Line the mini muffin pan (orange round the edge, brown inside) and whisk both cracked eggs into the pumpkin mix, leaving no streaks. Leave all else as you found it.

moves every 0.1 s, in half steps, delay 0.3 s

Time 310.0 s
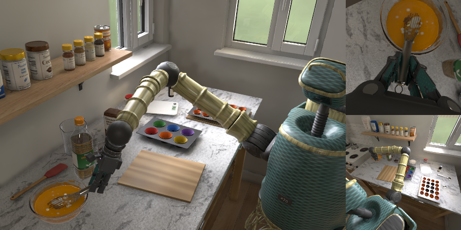C529 R443706473462592489472500596022e505641592

R488460483506514478500
R489460474506520478500
R489466470504524479500
R488470472502526480500
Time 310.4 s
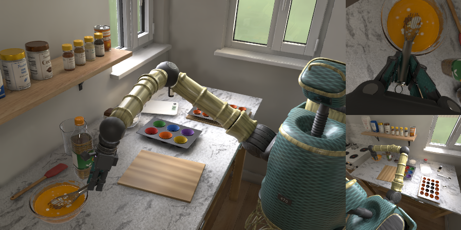C529 R441702472472596492474500597022e504639588

R488470477502524480500
R486470478499524478500
R485474480499526478500
R483476486499526478500
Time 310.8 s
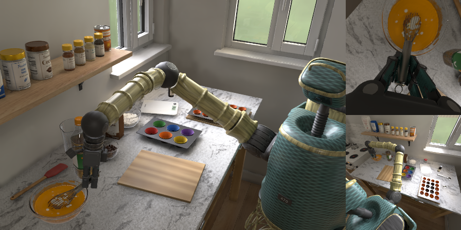C529 R439695467486599498489500599022e503634573

R484478487498524481500
R487484490498518486500
R491488495498512490500
hold
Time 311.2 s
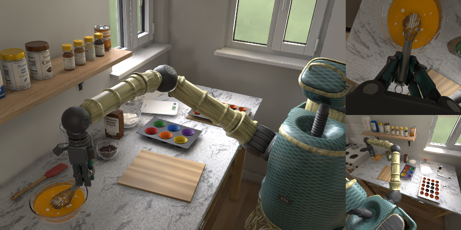C529 R435688462505600499510500599022e501634562

hold
R502498499
hold
R496498500
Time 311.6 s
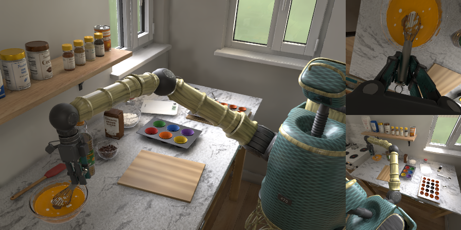C529 R433686461513599497520500598022e500636557

R472498506
R452498505
R477500471
R521500437
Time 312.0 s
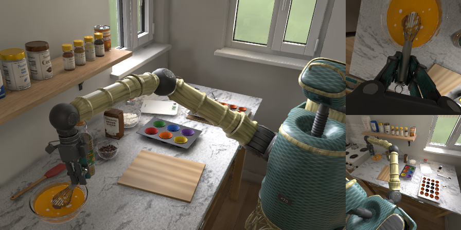C529 R432686461513599497520500598022e500636557

R561498445
R579496481
R561496535e514480568
R527498567
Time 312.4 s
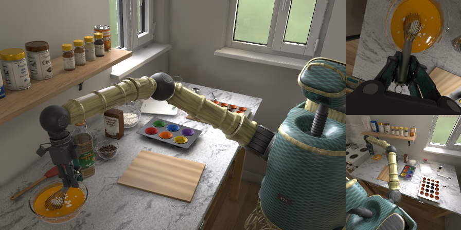C529 R428686456513599497520500598022e499637549

R482498575
R447498564
R429502533
R430500500
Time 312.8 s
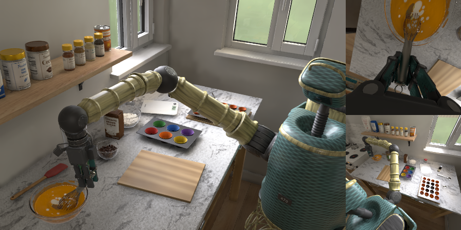C529 R440686458512599497520500598022e502634561

R461498465
R497504442
R539506440
R573500453e514476507
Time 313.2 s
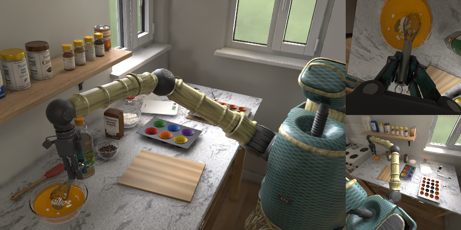C529 R427685467514599496520501598022e499638559

R582492484e518474536
R566492513e513482551
R524498535
R481500547
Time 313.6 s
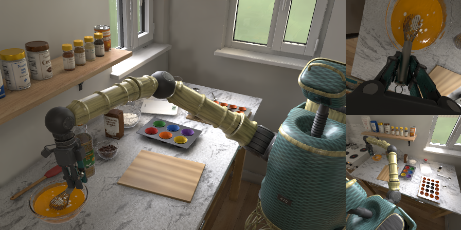C529 R433687456513599498520500598022e500636553

R441500541
R419500524
R424500496
R447500473
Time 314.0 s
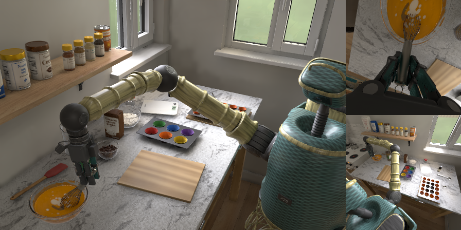C529 R440686461512599497520500598022e501634562

R491498460
R533502460
R569500479
R588496501e518474557
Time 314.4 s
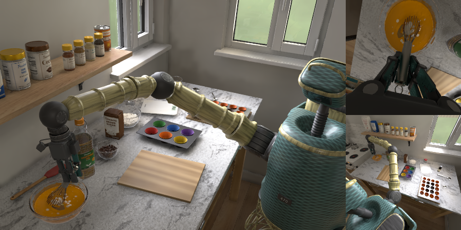C529 R424685462514599497520500598022e498639552

R575496527e517478569
R547496538
R500500539
R457500532
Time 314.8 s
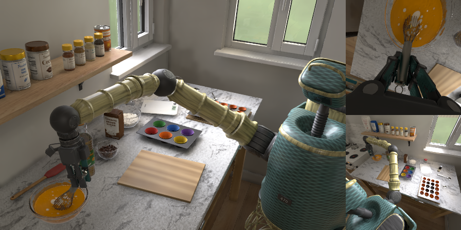C529 R436686458512599497520500598022e501635557

R426500506
R419498478
R442500451
R476500439
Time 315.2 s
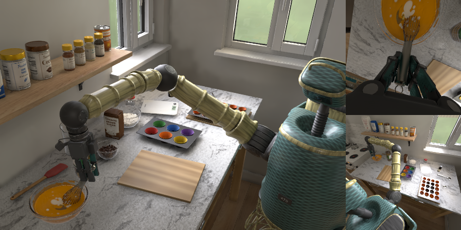C529 R439686465513599497520500598022e501635565

R521498447
R556498469
R577496512e518474566
R577496547e518478592
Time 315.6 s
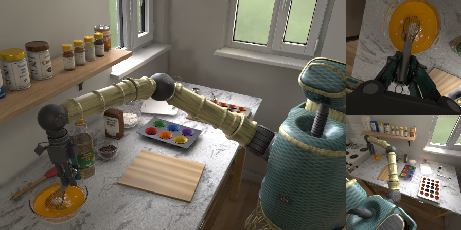C529 R425686459514599498520500598022e498638548

R546496565
R504498570
R458500549
R431500517
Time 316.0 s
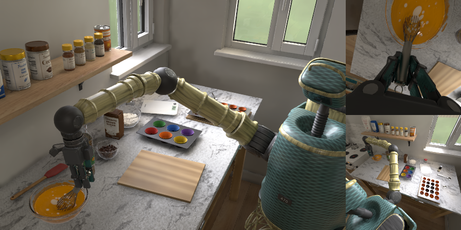C529 R439686459512599497520500598022e501634559

R435500469
R458498438
R504498453
R542498486
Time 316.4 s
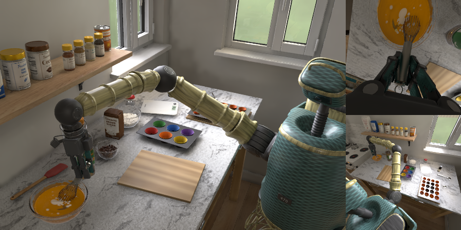C529 R432686469514599497520501598022e500636564

R540494507
hold
R503502492
R502500495
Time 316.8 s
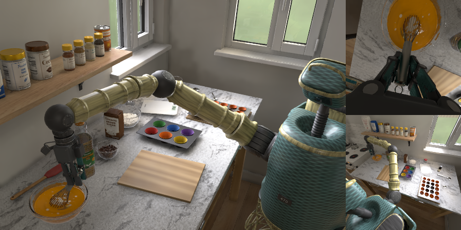C529 R431686461513599498520500598022e500636556

hold
R501496502
hold
hold
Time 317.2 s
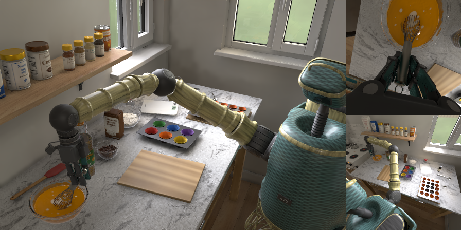C529 R433686461513599497520500598022e500636557

R526498476
R551498461e512480493
R552496499
R532494554
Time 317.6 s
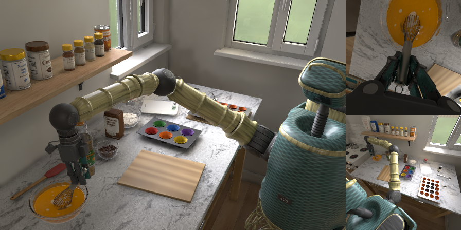C529 R433686461513599497520500598022e500636557

R488498577
R447502564
R424502522
R422498486
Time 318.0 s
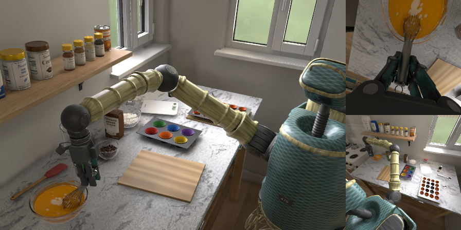C529 R442685462512599497520500598022e502633564

R442500447
R471502423
R512504423
R548504436
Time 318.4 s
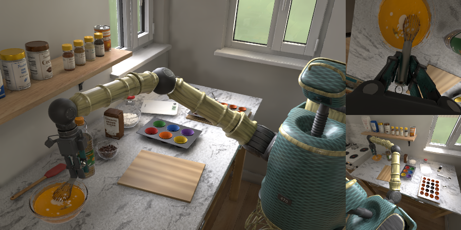C529 R428685468514599497520501598022e499637560

R574498475e515474530
R582496515e518472566
R563496551e513484586
R530498574e509498586
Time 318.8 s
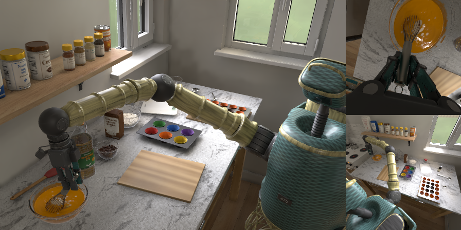C529 R429686453513599498520499598022e499637547

R485500576
R449500563
R425500528
R419500489
